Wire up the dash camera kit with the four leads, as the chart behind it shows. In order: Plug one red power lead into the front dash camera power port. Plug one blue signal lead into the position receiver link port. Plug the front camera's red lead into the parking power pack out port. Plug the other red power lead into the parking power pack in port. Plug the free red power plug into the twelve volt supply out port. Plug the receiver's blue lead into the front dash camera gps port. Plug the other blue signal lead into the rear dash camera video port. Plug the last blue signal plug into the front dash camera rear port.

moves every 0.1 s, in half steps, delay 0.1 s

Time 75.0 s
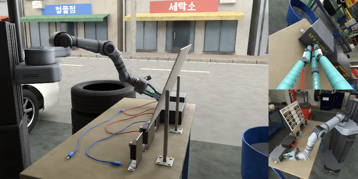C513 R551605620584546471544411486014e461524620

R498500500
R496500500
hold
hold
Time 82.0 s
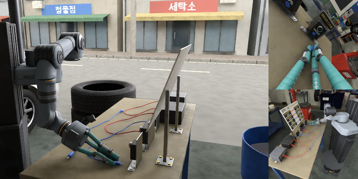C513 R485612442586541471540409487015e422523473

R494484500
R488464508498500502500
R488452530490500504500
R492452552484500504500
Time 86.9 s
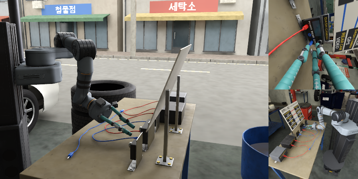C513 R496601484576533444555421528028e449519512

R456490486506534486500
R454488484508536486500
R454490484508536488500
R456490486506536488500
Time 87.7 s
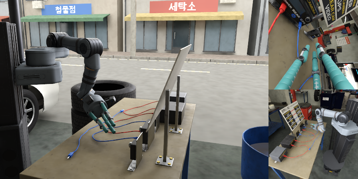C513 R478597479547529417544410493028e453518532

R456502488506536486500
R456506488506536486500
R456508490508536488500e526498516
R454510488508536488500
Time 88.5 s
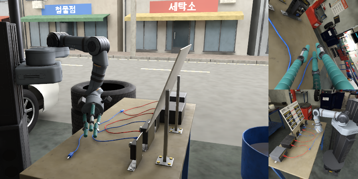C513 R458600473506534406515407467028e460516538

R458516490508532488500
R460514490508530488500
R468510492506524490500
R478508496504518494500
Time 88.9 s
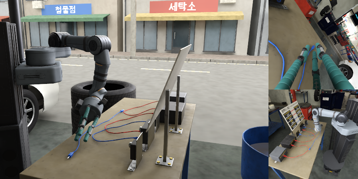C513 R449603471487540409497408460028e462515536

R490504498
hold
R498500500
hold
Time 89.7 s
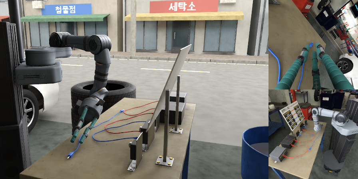C513 R446604470481542411491409459028e462514535

R488514450
R490514452
R492516466
R496518482
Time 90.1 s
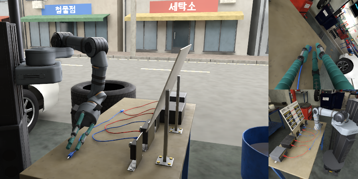C513 R443607460480542411491409459028e459517526

R500522492
R500522496500500500472
R500514498
R498508500
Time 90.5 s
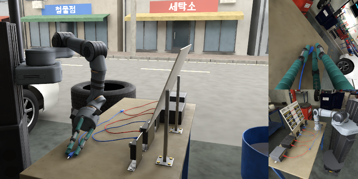C513 R443611458481541411491409460024e458521524

hold
hold
hold
hold
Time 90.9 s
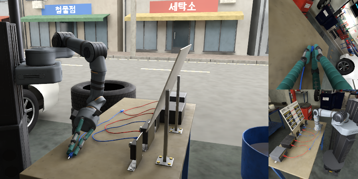C513 R443612458481542411491409459015e458522524

hold
hold
hold
R498484500508500498500
R500466498516498498500
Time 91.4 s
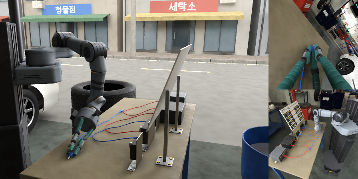C513 R443612458481542411491409459014e458522524

R508458490518488500500
R514462482512478506500
R520470478506470510500
R522478476502466512500
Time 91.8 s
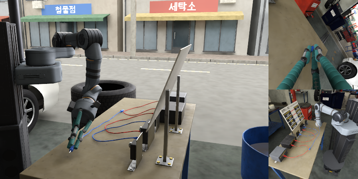C513 R445603456489551415498414449014e455508519

R524480474500466510500
R524480474500466510500
R524482474500464512500
R524484476500464512500
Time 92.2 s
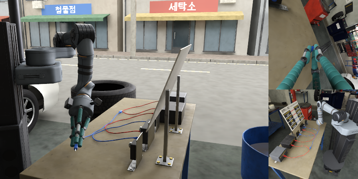C513 R450599450507551414519415451014e448503513

R524486480498464510500
R526488484498464508500
R528492488496466508500
R530494492494466510500
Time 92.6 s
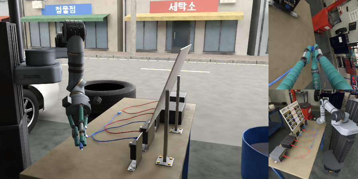C513 R456596446525551418538417459014e439500507

R530498496492464508500
R530500500490464508500e466512470
R532504504490466506500e474520466
R534508506488466506500e476526464
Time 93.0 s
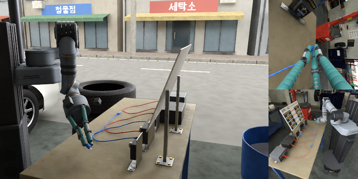C513 R462596446542548423552418477014e433501501

R536510510486466504500
R534512514486466504500
R534514518486466504500
R534516518484466502500e478538464
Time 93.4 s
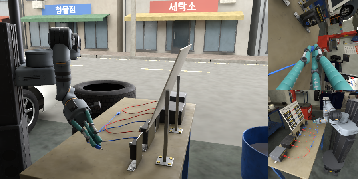C513 R470598448558543431559419499014e428507496

R534516518484466502500
R536516518486468502500
R536518518486468504500
R540518516486472504500
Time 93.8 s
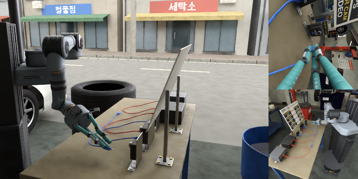C513 R478602452573537442557421523014e424515490

R540518504492482502500
R538516494496492502500
R524508494
R508502500500500500500
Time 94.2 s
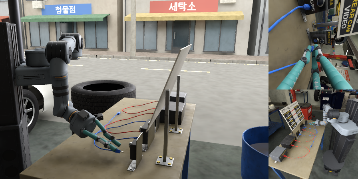C513 R486605453579534450555424535014e427521489

hold
R498500500
hold
hold
R514500494
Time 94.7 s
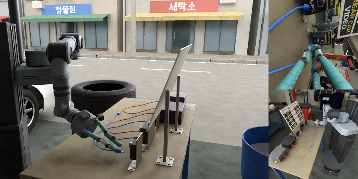C513 R486605453579534449555424534014e428521489

R528500490
R530500490
R524500492
R518500494
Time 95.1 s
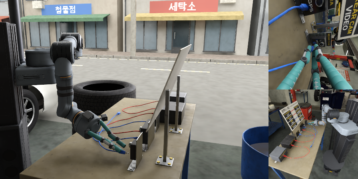C513 R491605451579535449555424534014e432521490

R516500496
R518500496
R522500492
R526500490
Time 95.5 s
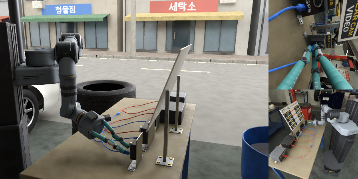C513 R494605450579535449555424534014e436521491

R528500490
R526500490498498498500
hold
hold
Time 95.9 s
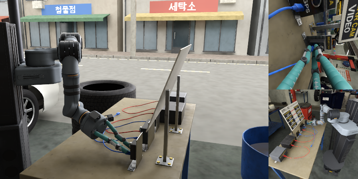C513 R496605450578535449556424533014e438521491

R508498496
R498498500
R496498500
hold
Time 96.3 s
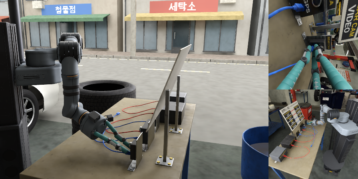C513 R496605450579535449555424534014e437521491

hold
R498498500500500500514
hold
hold
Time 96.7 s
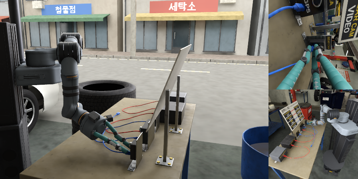C513 R496605450579534450555424534017e437521491

hold
hold
hold
hold
R482488512
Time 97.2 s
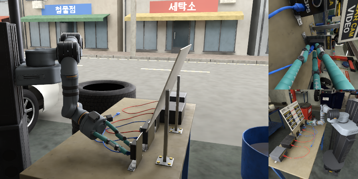C513 R496605450579535450555424534028e437521491

R466478528500498500500
R462476550504488502500
R470480572508478504500
R482486582512472504500
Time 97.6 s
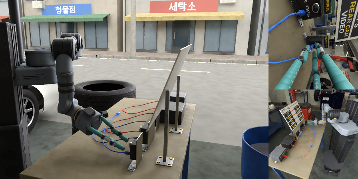C513 R490602456581536453554424535028e431517490

R490490590514466504500
R492490594514464506500
R490490594516464506500
R490492596516462506500e480466504
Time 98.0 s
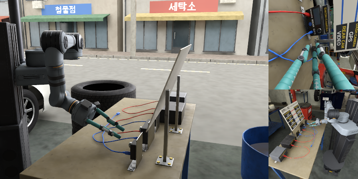C513 R487599474587542475549423540028e423509489

R490492594514462508500e486472504
R490494596514462508500e496474500
R490498594516464508500
R488500594516464506500
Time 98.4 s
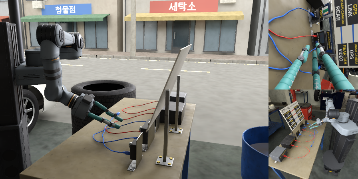C513 R485597494588548502542421544028e420503489

R488500596516462506500
R488502596516462508500
R488506594514464508500e530500504
R488508594514464508500
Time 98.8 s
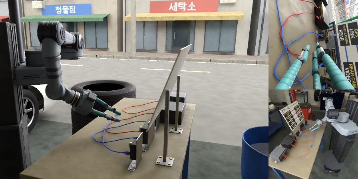C513 R482597514581550530534417545028e422502488

R486510594514464508500
R486512592514464506500
R486514590514464506500
R486514590514464508500e560524510
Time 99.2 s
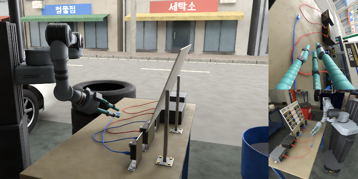C513 R479600534568549554527414544028e430504488

R486514590514464508500e564526518
R486514590514466506500
R486512582512470506500
R488508562510476506500
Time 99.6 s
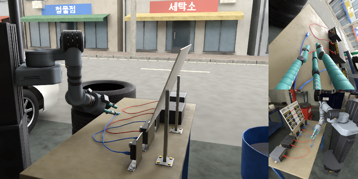C513 R477603554548545575520411541028e443511491

R492506544506482504500
R496504522
R498502506502498500500
hold
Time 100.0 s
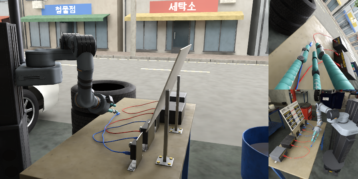C513 R475604564536543583517410539028e452514494

R500500500500500500500
R502500504
R508504520
R516510534
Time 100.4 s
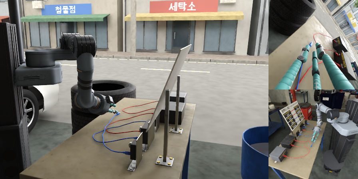C513 R475604564536542583517409539028e452515494

R520514544
R518516542
R512518530
R508518518
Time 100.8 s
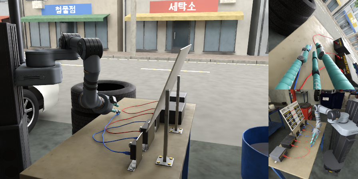C513 R478607572536542583517409539028e458518501

R504520508
R502522504500500500472
R502516502e494510510
R500508502
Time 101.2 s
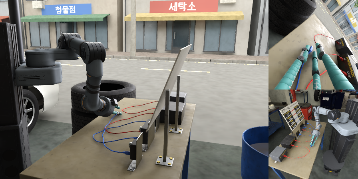C513 R480611575536542583517409539027e460523504

hold
hold
R500504500
R500504500498500500500
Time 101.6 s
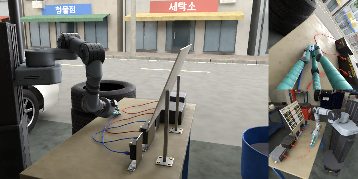C513 R480612575536542583517409538015e459523505

hold
hold
hold
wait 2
R502478498
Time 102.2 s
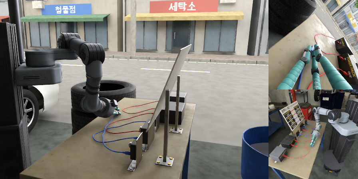C513 R479612575536542583516409539014e459523505

R502456490498506500500
R506454470500516500500
R510464446502528500500
R516474430502536500500e434480462
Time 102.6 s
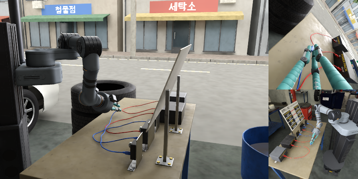C513 R481605571543543579520410538014e456516503

R516480428502538500500
R514482430502538498500
R516482426500538500500
R516484424500538500500
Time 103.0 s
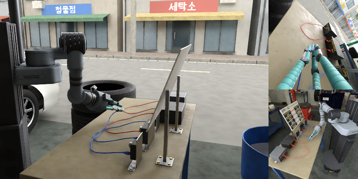C513 R484600555564542564530409530014e442512495

R514488426500538500500
R514490426500540498500e450498492
R514494426500540500500e460496496
R514498426500540500500e468500496
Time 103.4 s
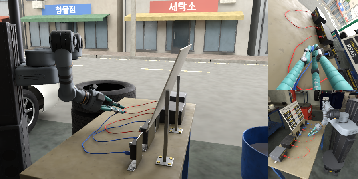C513 R487597538580542543537409520014e431510491

R514502424500540500500e474506494
R512504424500540498500e478512496
R512506424500540498500
R510510424498540500500
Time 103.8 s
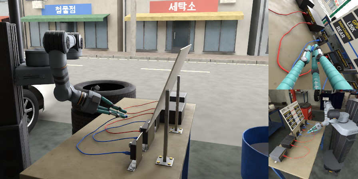C513 R490598522589542518541409508014e426511490

R512514424498540500500
R512516424500540500500
R512516424500540498500
R512516426498538498500
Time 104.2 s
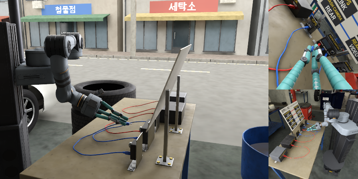C513 R492601505590542492542409496014e427515488

R518516432498534500500e552520518
R528518450500524500500
R534516470500512500500
R524510486
